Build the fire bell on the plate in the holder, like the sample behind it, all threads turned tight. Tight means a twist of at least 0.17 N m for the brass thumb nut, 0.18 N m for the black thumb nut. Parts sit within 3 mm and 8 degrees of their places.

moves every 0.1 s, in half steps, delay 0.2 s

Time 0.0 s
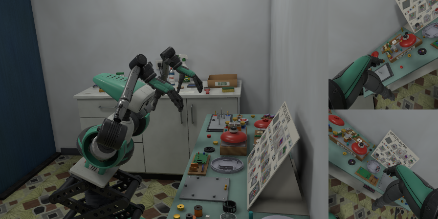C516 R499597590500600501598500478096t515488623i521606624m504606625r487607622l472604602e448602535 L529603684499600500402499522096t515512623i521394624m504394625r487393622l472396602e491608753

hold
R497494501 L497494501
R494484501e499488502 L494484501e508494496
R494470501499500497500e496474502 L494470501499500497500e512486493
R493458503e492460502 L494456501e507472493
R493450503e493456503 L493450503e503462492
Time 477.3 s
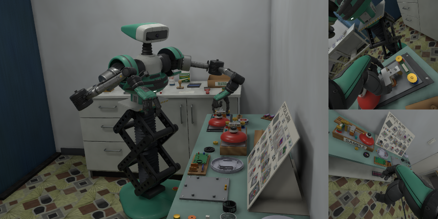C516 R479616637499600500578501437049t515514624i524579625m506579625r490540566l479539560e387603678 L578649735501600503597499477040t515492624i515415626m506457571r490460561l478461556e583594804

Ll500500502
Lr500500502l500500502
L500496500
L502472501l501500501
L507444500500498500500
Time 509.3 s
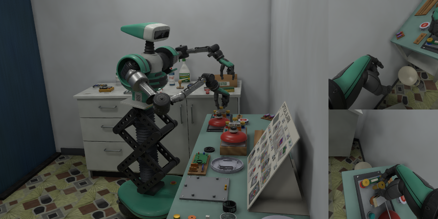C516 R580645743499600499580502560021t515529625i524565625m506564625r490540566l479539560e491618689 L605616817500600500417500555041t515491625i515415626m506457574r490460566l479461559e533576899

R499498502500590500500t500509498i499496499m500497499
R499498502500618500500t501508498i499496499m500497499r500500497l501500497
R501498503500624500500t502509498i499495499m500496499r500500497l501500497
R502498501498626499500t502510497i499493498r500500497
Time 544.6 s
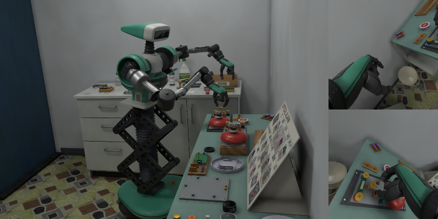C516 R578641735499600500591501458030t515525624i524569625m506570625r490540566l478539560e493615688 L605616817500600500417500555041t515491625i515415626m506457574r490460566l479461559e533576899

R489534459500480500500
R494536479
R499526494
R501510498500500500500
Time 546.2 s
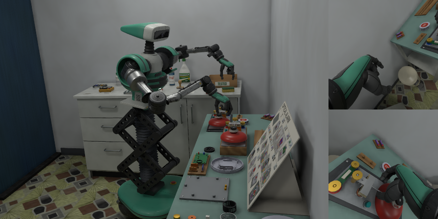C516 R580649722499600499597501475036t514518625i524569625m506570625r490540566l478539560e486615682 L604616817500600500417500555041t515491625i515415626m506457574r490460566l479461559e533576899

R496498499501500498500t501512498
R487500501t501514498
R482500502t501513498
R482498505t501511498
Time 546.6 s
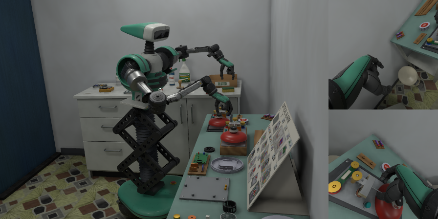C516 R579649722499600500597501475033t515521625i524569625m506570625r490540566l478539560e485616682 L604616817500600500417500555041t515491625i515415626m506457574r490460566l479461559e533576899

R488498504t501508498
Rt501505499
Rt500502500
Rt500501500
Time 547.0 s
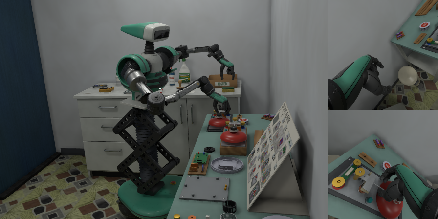C516 R577649723500600500597500475024t516530623i524569625m506570625r490540566l478539560e483616681 L604616817500600500417500555041t515491625i515415626m506457574r490460566l479461559e533576899

Rt500499500
Rt500498500e498520513
R500498500t500498501e496544528
Rt499497501e492556541
Rt499497501e493556546
R500498500498500499500t500497500e493552550
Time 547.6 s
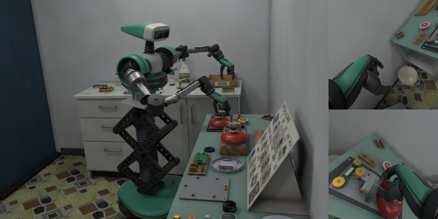C516 R577649723499600500597501475026t516528624i524569625m506570625r490540566l478539560e483620684 L604616817500600500417500555041t515491625i515415626m506457574r490460566l479461559e533576899

Rt500498500e496538538
hold
hold
hold
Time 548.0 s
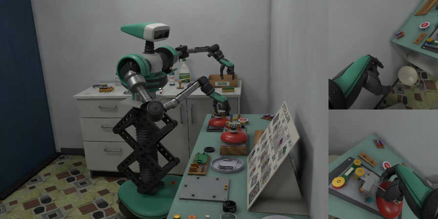C516 R576649723499600500597500475029t515525624i524569625m506570625r490540566l478539560e482630693 L604616818500600500417500555041t515491625i515415626m506457574r490460566l479461559e533576899

R498474499
R494448494
R479428477500502500500
R461432457
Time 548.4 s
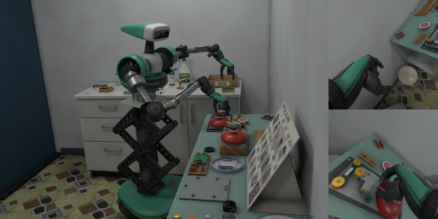C516 R576646723500600500597500475030t515525624i524569625m506570625r490540566l478539560e483629693 L605616817500600500417500555041t515491625i515415626m506457574r490460566l479461559e533576899

R442446440500504500500
R432464429500506500500
R428474424502506501500
R428476424501506503500
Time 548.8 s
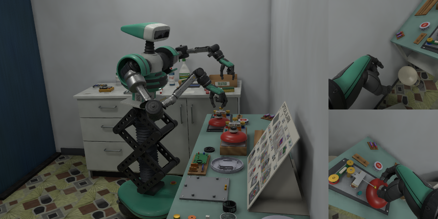C516 R568634714500600500596500473030t515525624i524569625m506570625r490540566l478539560e476627686 L605616817500600500417500555041t515491625i515415626m506457574r490460566l479461559e533576899

R428476424499506502500
R427476425499506502500
R426476424500506500500
R427476422501506503500
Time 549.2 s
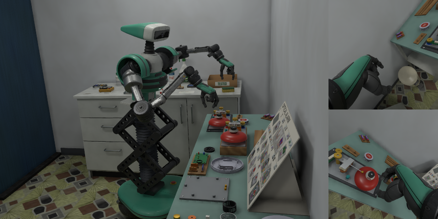C516 R553629698500600500595500469030t515525624i524569625m506570625r490540566l478539560e461624678 L605616817500600500417500555041t515491625i515415626m506457574r490460566l479461559e533576899

R428476424501506503500
R428476424499506502500
R427476425500506500500
R428476424500506500500
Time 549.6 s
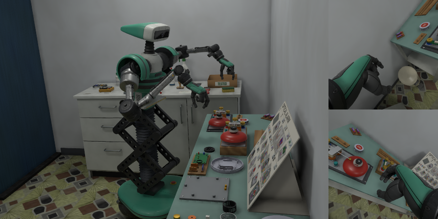C516 R540624684499600500594501465030t515525624i524569625m506570625r490540566l478539560e448621674 L604616817500600500417500555041t515491625i515415626m506457574r490460566l479461559e533576899

R428476424499506502500
R430476425499506502500
R438478435
R451482448502504501500
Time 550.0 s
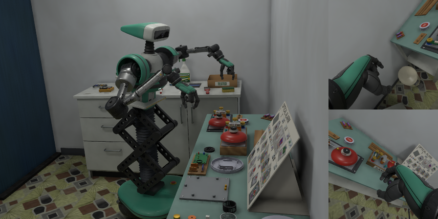C516 R526619669500600500592500462030t515525624i524569625m506570625r490540566l478539560e431616674 L604616817500600500417500555041t515491625i515415626m506457574r490460566l479461559e533576899

R472490470
R489496488499502502500
hold
hold
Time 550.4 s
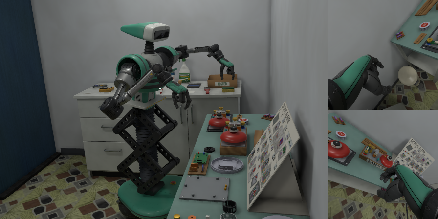C516 R516616658500600501591500459030t515525624i524569625m506570625r490540566l478539560e426617677 L604616817500600500417500555041t515491625i515415626m506457574r490460566l479461559e533576899

hold
hold
hold
hold
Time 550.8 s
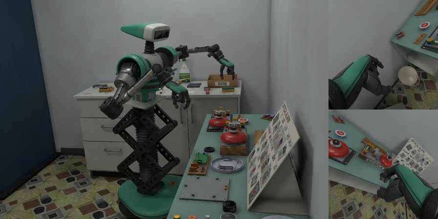C516 R515616658499600500591501459030t515525624i524569625m506570625r490540566l478539560e426617676 L604616817500600500417500555041t515491625i515415626m506457574r490460566l479461559e533576899

hold
hold
hold
hold
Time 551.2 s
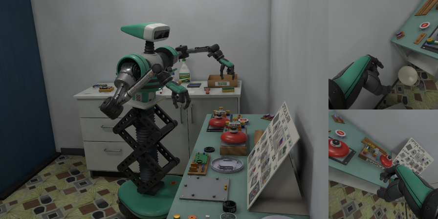C516 R515616658499600500591501459030t515525624i524569625m506570625r490540566l478539560e426617676 L604616817500600500417500555041t515491625i515415626m506457574r490460566l479461559e533576899

hold
hold
hold
hold
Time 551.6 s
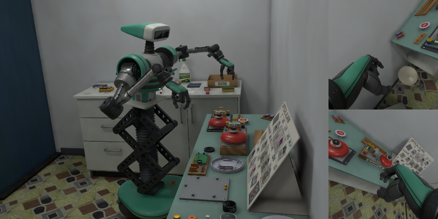C516 R515616658499600500591501459030t515525624i524569625m506570625r490540566l478539560e426617676 L604616817500600500417500555041t515491625i515415626m506457574r490460566l479461559e533576899

done
